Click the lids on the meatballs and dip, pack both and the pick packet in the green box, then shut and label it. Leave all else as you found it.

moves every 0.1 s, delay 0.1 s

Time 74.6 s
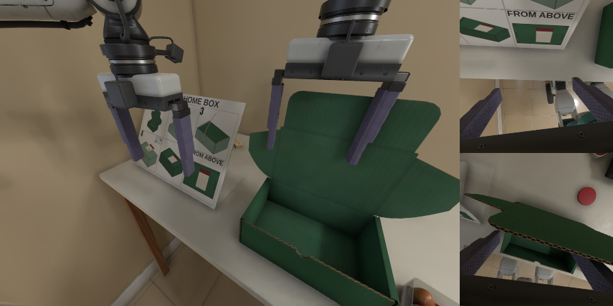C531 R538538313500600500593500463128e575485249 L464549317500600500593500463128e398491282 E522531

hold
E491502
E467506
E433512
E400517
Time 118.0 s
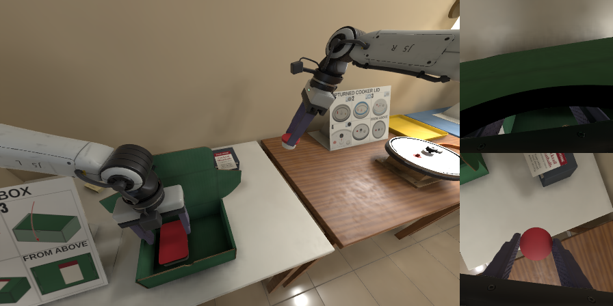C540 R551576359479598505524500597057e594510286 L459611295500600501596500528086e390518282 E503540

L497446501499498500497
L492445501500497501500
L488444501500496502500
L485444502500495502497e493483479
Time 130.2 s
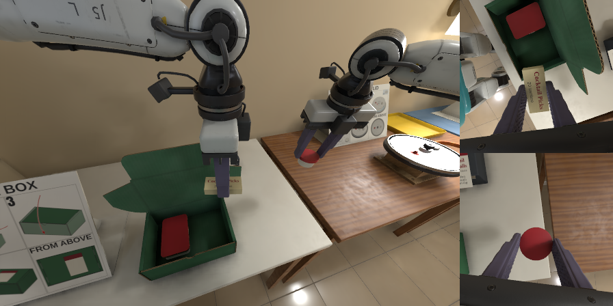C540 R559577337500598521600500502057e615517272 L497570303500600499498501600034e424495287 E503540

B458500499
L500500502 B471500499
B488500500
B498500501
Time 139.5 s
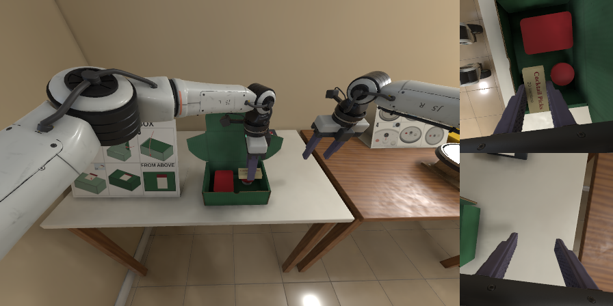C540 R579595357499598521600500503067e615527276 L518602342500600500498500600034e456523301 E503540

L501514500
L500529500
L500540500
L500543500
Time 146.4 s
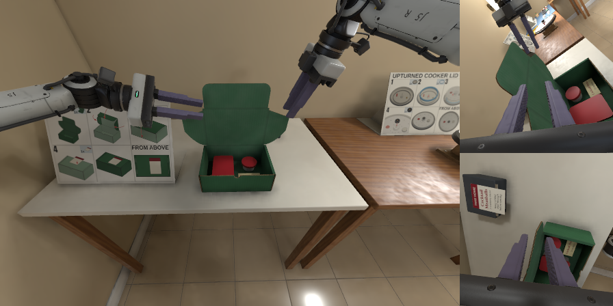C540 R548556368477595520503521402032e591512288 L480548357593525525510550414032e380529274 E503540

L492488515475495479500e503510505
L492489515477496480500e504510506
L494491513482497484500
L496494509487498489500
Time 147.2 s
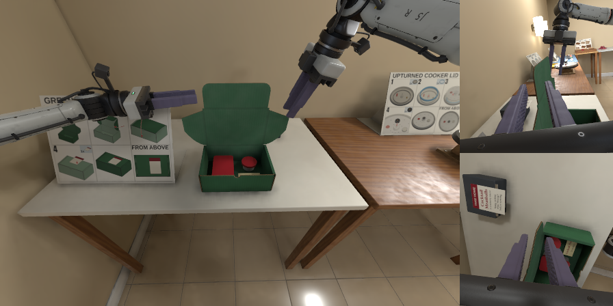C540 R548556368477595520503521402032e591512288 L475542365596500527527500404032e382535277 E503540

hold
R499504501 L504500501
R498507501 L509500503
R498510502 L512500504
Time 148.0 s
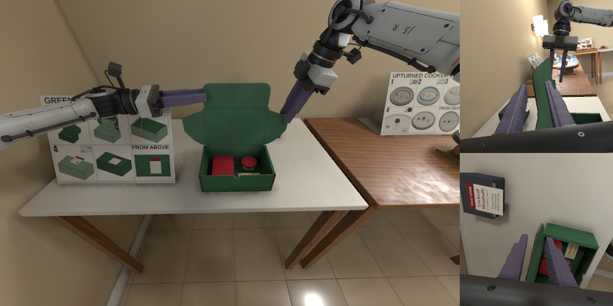C540 R546562369478595520503521402032e591514289 L483541367596500527527500404032e385535281 E503540

R498511496 L514501494506507501500
R498506494 L509501489507510501500
R499502492 L503502486507510501500
R500501492 L500501485508509501500
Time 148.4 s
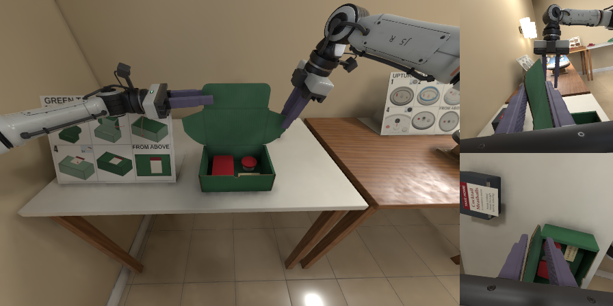C540 R546566367478595520503521402032e593516288 L488542364599500517517509402032e389536284 E503540

R501501493 L500501486508509501500
R500501494 L500502489506508501500
R500500496 L500502491505507500500
R500500497 L500501494
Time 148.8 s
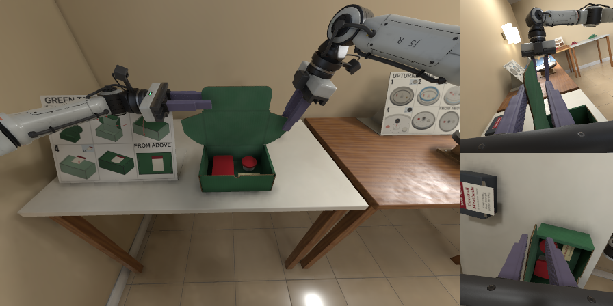C540 R546566364478595520503521402032e597516287 L487542359600501505505519402032e390537286 E503540

hold
hold
R500500500500500500468 L500500500500500500468
hold
hold
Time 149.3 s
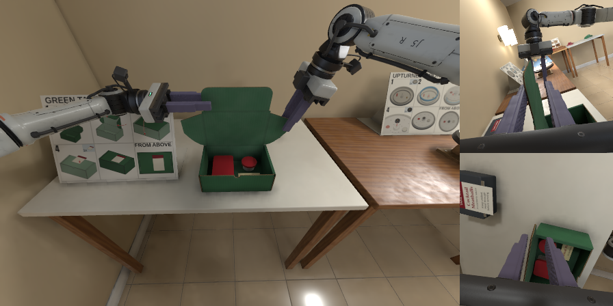C540 R546566364478595520503521402032e597516286 L488543358600500503503521402032e391537286 E503540

hold
hold
hold
hold
hold
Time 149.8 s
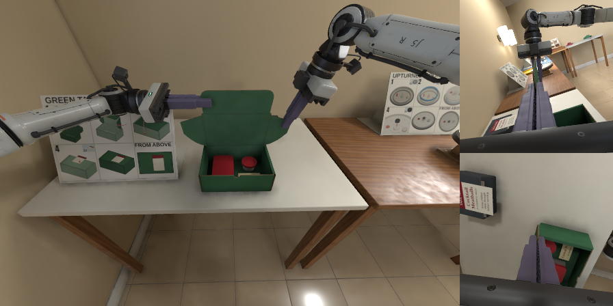C540 R546566364478595520502521402002e597516286 L488543357600500503503521402002e391537286 E503540

L500501498509500500500
L500502495518500500500
L500503492523500500500
L500504491527500500500
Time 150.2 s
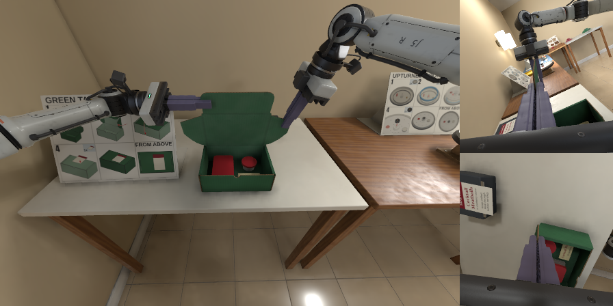C540 R546566364478595520502521402002e597516286 L488543356600500503502537407002e390538286 E503540

L501506491531500500500
L501508491534500500500e494508494
L501510491536500501500
L501512492536500501500
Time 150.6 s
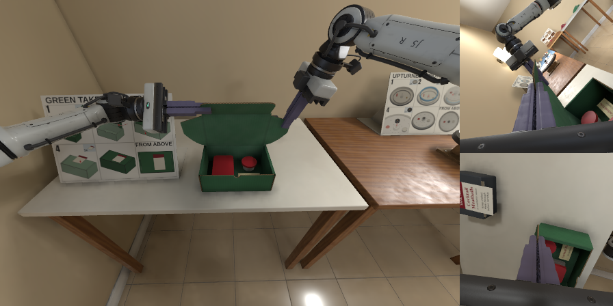C540 R546566364478595520502521402002e597516286 L488546352600500503502575433002e387542283 E503540

L501513494537500501500
L501514495537500501500
L500514497535500501500
L500514499534500501500
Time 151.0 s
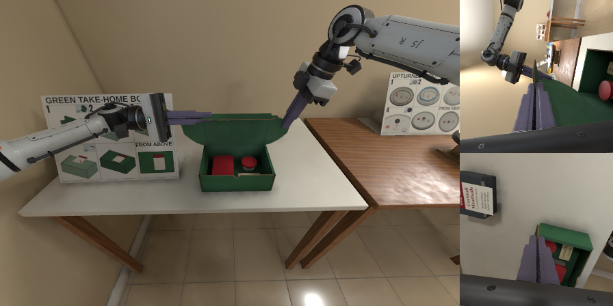C540 R546566364478595520502521402002e597516286 L488551349600499503501598482002e385548281 E503540

L501513501532500501500
L501512502528500501500
L501511503524500501500
L500508503518500501500
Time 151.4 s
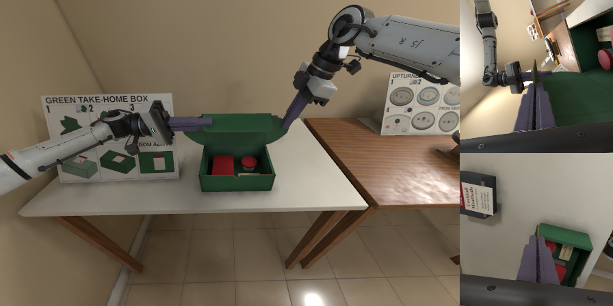C540 R546566364478595520502521402002e597516286 L488556349600499503500596527002e386554280 E503540

L500502501501500501500e500497501
L501496499484500500534e497489500
L501491498472500500500e497486501
L501488499466500500500
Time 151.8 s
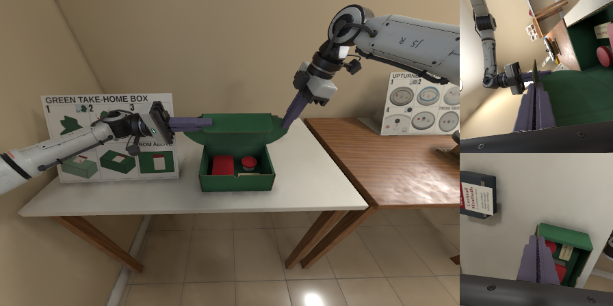C540 R546566364478595520502521402002e597516286 L488555349600499502500598522002e386553281 E503540

L500487500464500500500
L500487501465500499500
L500488503469500499500
L500491503475500500500
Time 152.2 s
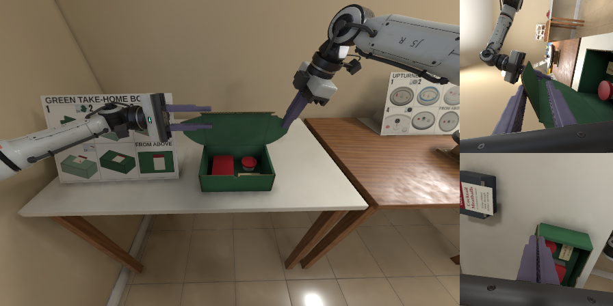C540 R546566364478595520502521402002e597516286 L488550349600500503501595469036e386548281 E503540

L500494502486500500500
hold
hold
hold
L486500499
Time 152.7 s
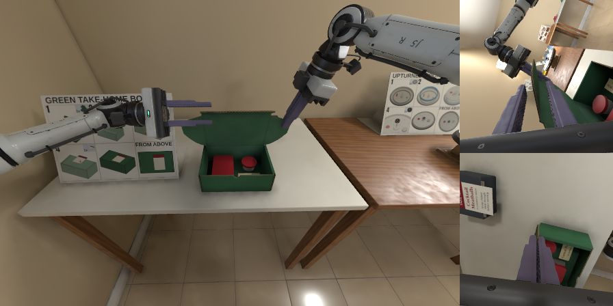C540 R546566364478595520502521402002e597516286 L488548350600500503501588453036e386545282 E503540

L473500499
L470500501504500503500
L475500501510501506497
L484499502519501511500
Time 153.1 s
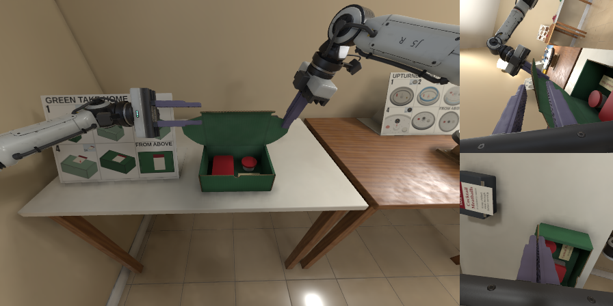C540 R546566364478595520502521402002e597516286 L479548350600502503500589455036e383545279 E503540

L492499504526502517500
L496499505529503520500
L496500505530504520500e501477500
L496501505530506520500
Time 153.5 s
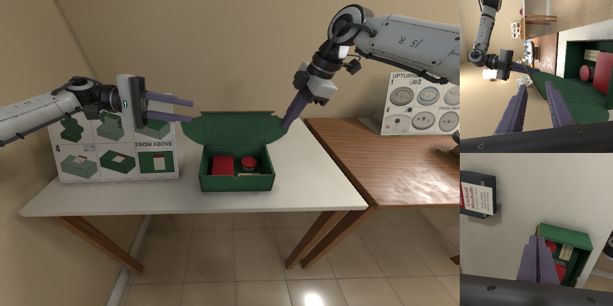C540 R546566364478595520502521402002e597516286 L474548352597523504477597489033e383539278 E503540

L496501505529508520500
L495503505528510521500
L494503505527511522500
L494504505525513522500
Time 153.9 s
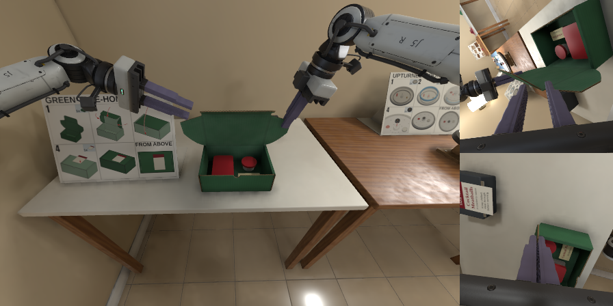C540 R546566364478595520502521402002e597516286 L472548354587549509451580534033e384530279 E503540

L494504505524516522500
L494505505523517522500
L494506505521519523500
L493506505519520523500
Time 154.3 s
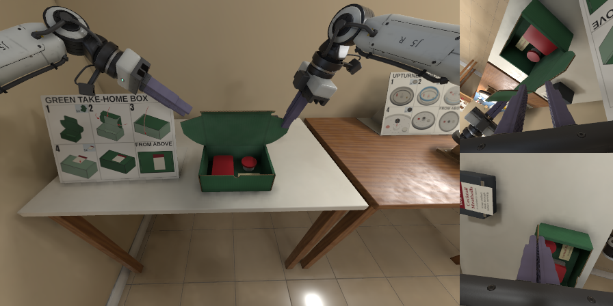C540 R546566364478595520502521402002e597516286 L469550356569571514443542570033e389523282 E503540

L493506505517521523500
L493508504516523524500
L493508504514524524500e519482507
L493508505512523523500e519484507
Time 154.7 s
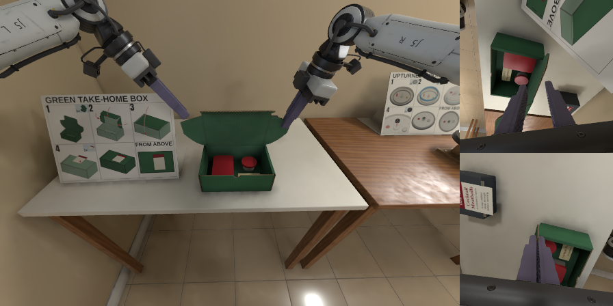C540 R546566364478595520502521402002e597516286 L466553358546587517463502593033e396517287 E503540

L493510505510522522500
L497515505507515515500
L502519505504507507500
L503522505501503503500
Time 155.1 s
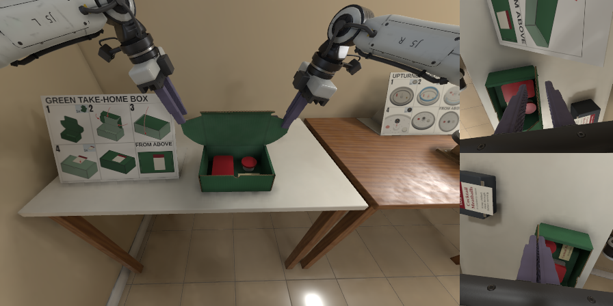C540 R546566364478595520502521402002e597516286 L464558360523595520495481598033e403513289 E503540

L504520504500501501467
L503512503
hold
L501500500
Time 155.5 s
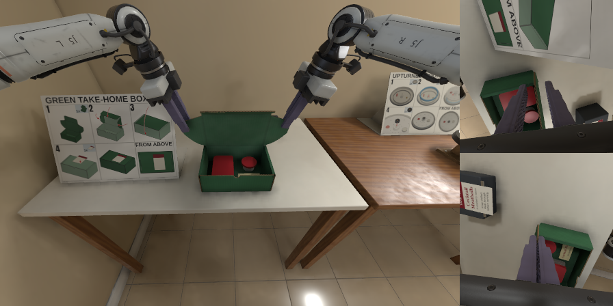C540 R546566364478595520502521402002e597516286 L465566362521596520498480598033e404515291 E503540

hold
hold
hold
hold
R500501497500507501500 L501500497500493498500
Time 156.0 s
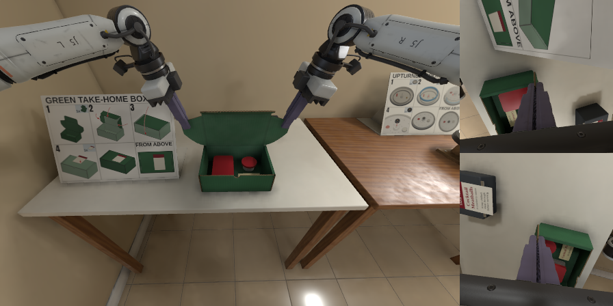C540 R546566364478595520502521402002e597516286 L465566362521596520498479598002e404515291 E503540

R499502494500514503500 L501501493500486497500
R499502491500518504500 L502502491500482496500
R498502490500521504500 L503502491500479495500
R496503490500524505500 L504502490500476494500
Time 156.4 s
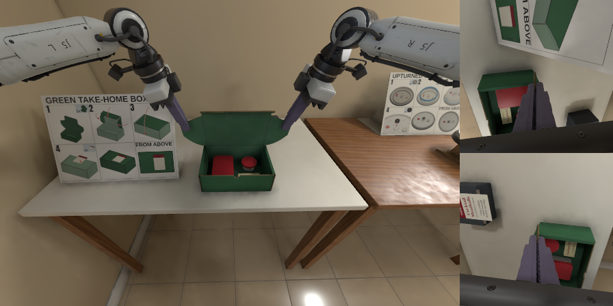C540 R546567362478595524484521403002e601515284 L465567360521595525480479596002e401515289 E503540

R495503489499526506500 L505502489500474494500
R493503489499527506500 L507502489500472494500e497491494
R492502488499528506500e503490493 L509502489499471493500
R490502489499529506500e499488495 L510501490499471493500
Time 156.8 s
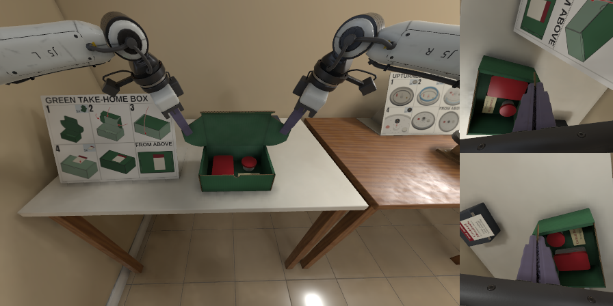C540 R544568357481593532448518417002e606514279 L468568355517593533444482581002e397513286 E503540

R489502490499530506500 L511501491499470494500
R488502491499530507500 L513501492500470494500
R488502493499529507500 L513501493500471494500
R487502495499527506500 L513501495500472494500
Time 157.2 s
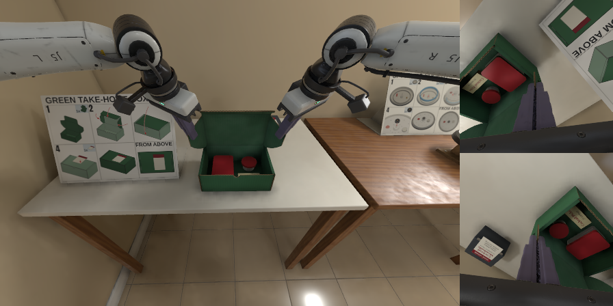C540 R540568352488591539415511449002e605509278 L472568351510591539413489547002e401509286 E503540

R487501496499526506500 L513501497500474494500
R488501497500525505500 L512500498500476494500
R489501498500522505500 L511500499500478495500e519491505
R491501499500519505500 L510499500500481496500
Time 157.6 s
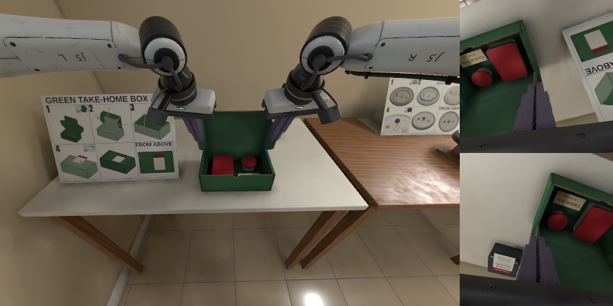C540 R534569351497591542401503486002e599505280 L477569349502591542400498509002e408506289 E503540

R492501500500516504500e486493503 L508500500500484497500
R495501499501509502500 L504501499502491498500
R498503497503502501500 L501502498503498499500
R500504497504499500500 L500502497504501500500
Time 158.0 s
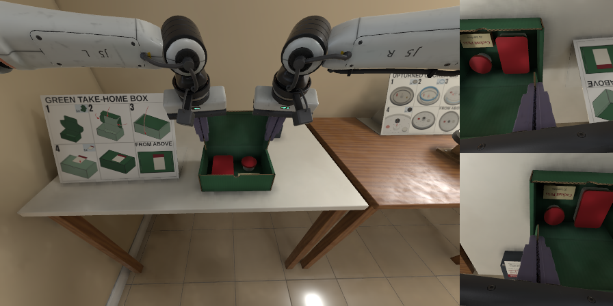C540 R531569350502590543400498509002e593502282 L481569349496591542401502486002e414503290 E503540

R501504496504499500500 L500503496504501500500
R501504496505499500500 L500503496505500500500
R500505496505500500500 L500504496506500500500
R500505496506500500500 L500504496506501501500
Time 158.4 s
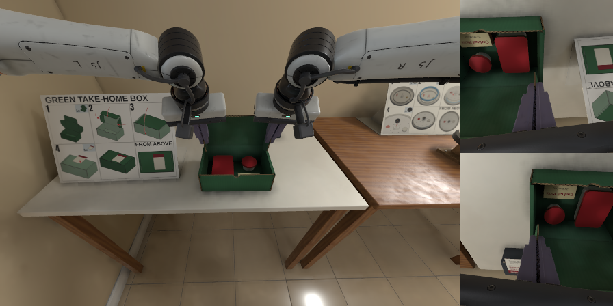C540 R531570349501587549400497508002e596502280 L481570348497587549401503487002e413503289 E503540

R501506496506499500500 L500504496506501501500
R501506496506499500500 L500505496506501500500
R501506495506500500500 L500505495506501500500
R500507495506500500500 L500506495506500501500
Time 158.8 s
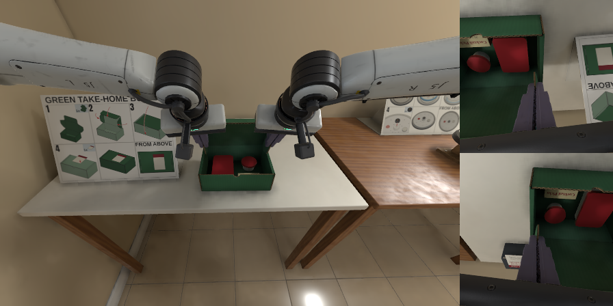C540 R531572347501582558400496507002e598502279 L480572346497582558401504488002e411503289 E503540

R500507495506499500500 L500506495507500501500e502497500
R501507496506499500500 L500506496507501501500e502497500
R501507496506499500500 L500506496506501501500
R500507496506500500500 L500506496506500500500
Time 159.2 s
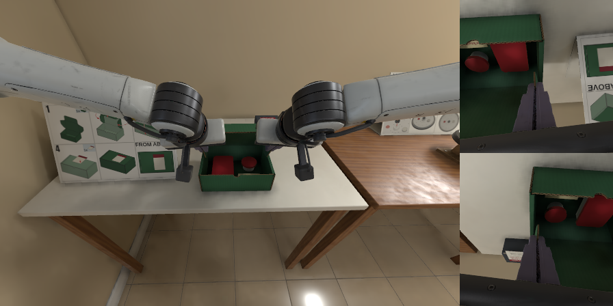C540 R532575345500575566400496505002e600503278 L480575344496575566401504490002e412502289 E503540

R500507496506500500500 L500506497506501500500
R500507496505499500500 L500506497506501501500
R500507497505499500500e499502502 L500506497505500501500
R500507497504499500500 L500505497505500501500
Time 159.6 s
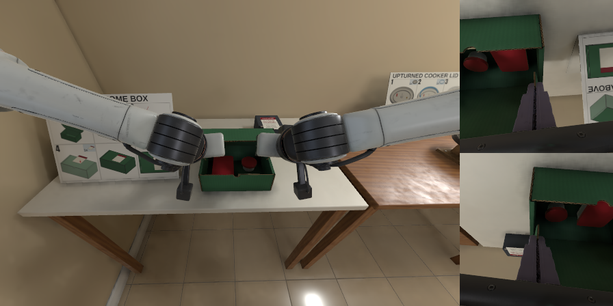C540 R532578344500567574400496504002e600505279 L480578343497568574400505491002e413503290 E503540

R500506497503499500500 L500505498504501501500
R500506498503500500500 L500504498503501500500
R500505498502500500500 L500504498503500500518
hold
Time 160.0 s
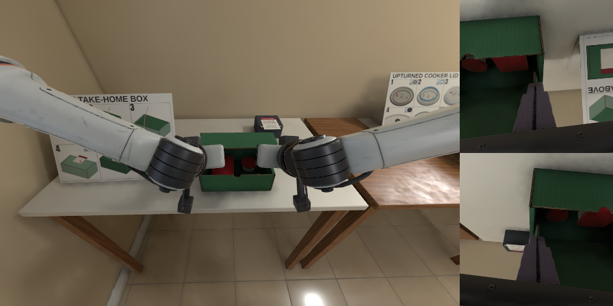C540 R532580343500561579400496503002e599506281 L480580342497562579400505493002e415505292 E503540

R500502499
hold
hold
hold
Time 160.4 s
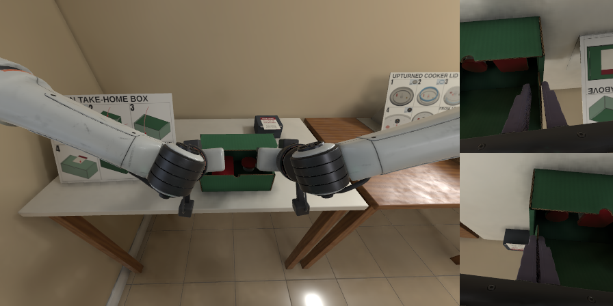C540 R532580343500560580400496503002e599507281 L480580341497561579400505492020e416505292 E503540

hold
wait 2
L498493490
L496485481e496487491
L492482479e492485488
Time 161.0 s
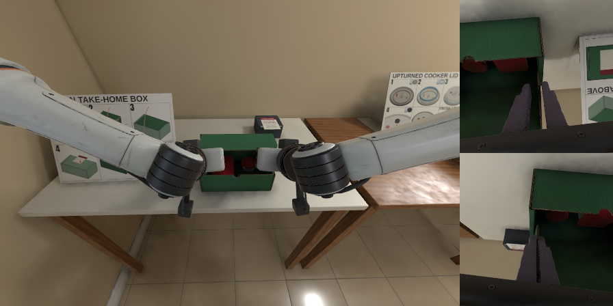C540 R532580343500560580400496503002e599507281 L480579340497561579400505492020e415505291 E503540

L486483483e484488486
L477485490500501501500e471494481
R500502499499500500500 L471486497499503502503e460499475
L477483502495510505500e456500468
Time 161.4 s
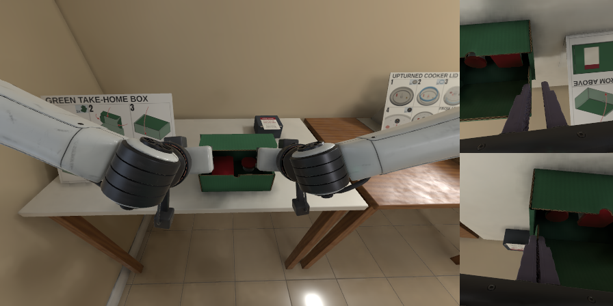C540 R532580343500560580400496503002e599507281 L474572332497561580400504493020e407500285 E503540

L489479505490518509505
L499476506488524512500
L504474507487528514503
L505474507486530514500
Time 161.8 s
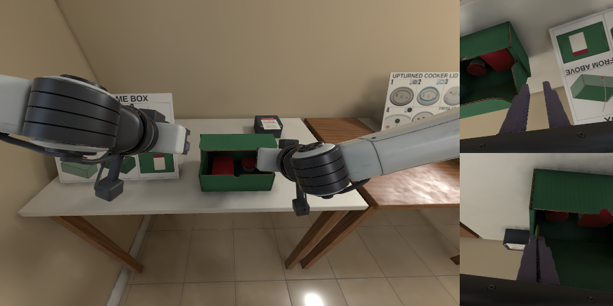C540 R532580343500560580400496503002e599507281 L468563334507570571402493517025e391500271 E503540

L507475506485530514509
L513480505486530514500
L522486505486530514514
L533495505487530514500
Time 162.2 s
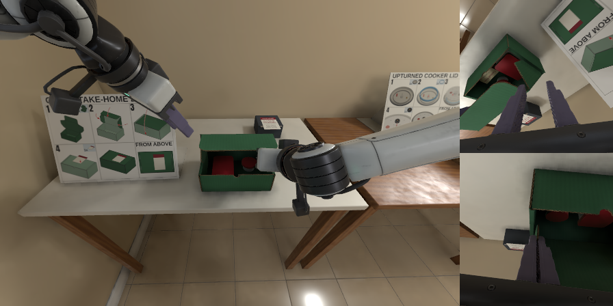C540 R532580343500560580400496503002e599507281 L471552337518586548422483560037e392498271 E503540

L542501505487529514515
L546504506487528514500
L546504506488527513513e571501529
L543505506488526512500e574505522
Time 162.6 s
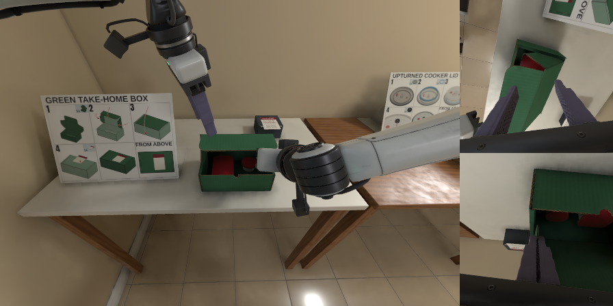C540 R532580343500560580400496503002e599507281 L488551339514597521459487590066e415496286 E503540

L538506506489524511503
L528511504493518508500
L516515502497510504500
L506518502499504502500
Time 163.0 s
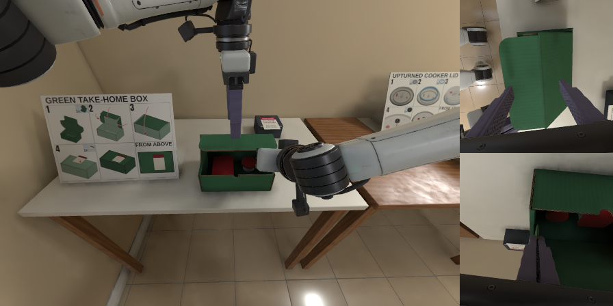C540 R532580343500560580400496503002e599507281 L504555340502600501494499600083e445501294 E503540

R500502500499500501518 L502518502
L501512501
hold
L500500501
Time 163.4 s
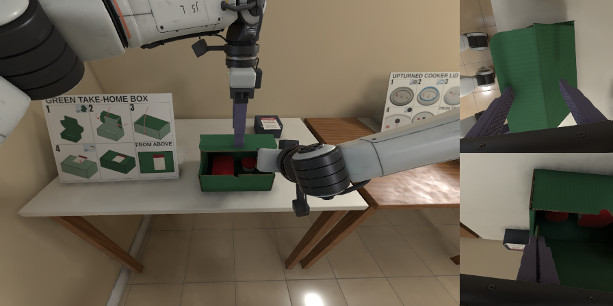C540 R532580343500560580400496503002e599507281 L506561341500600500498500600083e447504296 E503540

hold
R500499501499500500500
hold
hold
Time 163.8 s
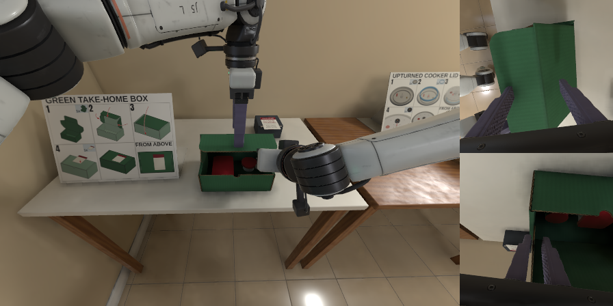C540 R532581343500561579400496503020e599507281 L506561341500600500498500600083e447504296 E503540

hold
R502493491
R504486482
R506484479
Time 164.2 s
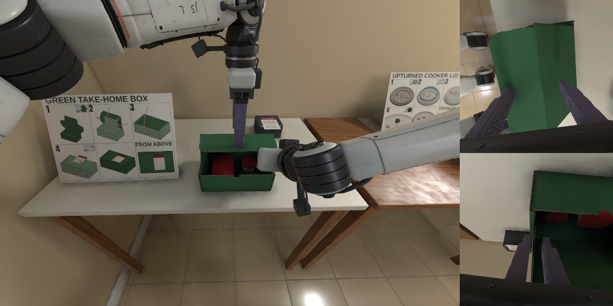C540 R532579341500561579400496503020e600506280 L506561341500600500497500600083e447504296 E503540

R510486482e511490485
R516492490e518495483
R521499500499498501500e527505479
R516508512496491505500e539518473
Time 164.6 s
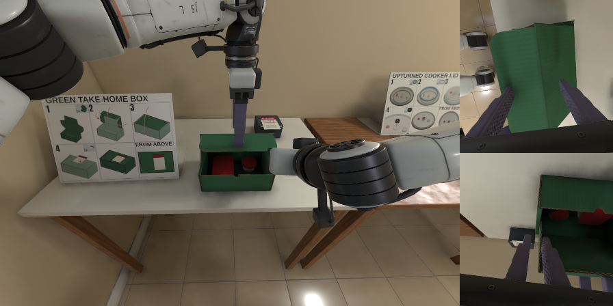C540 R537574334499561579400495503020e606503274 L506561341500600500497500600083e447504296 E503540

R508515520494484509500e541527470
R502519523493482511500e534530475
R497521521494483510500e524529485 L500501500
R494522513497489507500e510523498 L499506500499500500500
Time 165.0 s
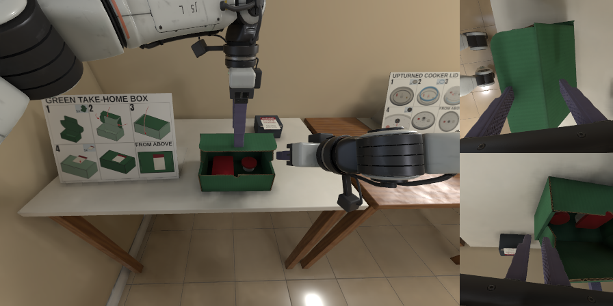C540 R541579341478566572403484484020e621513263 L506561341500600500497500600082e447504296 E503540

R494522505499495503500 L499511499499501500497
R496520501 L498513498499501500500
R498515500 L498512497499500500496
R499508500 L499512498499500500500
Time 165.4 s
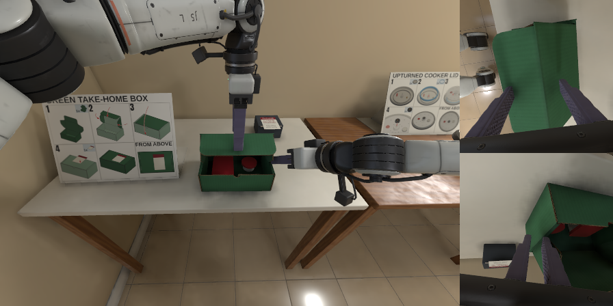C540 R539588344466566567406477475020e624521264 L506565341500600499498501600080e446505297 E503540

L499513498498501500500
L499513499
L499511499499500500500
L499507500
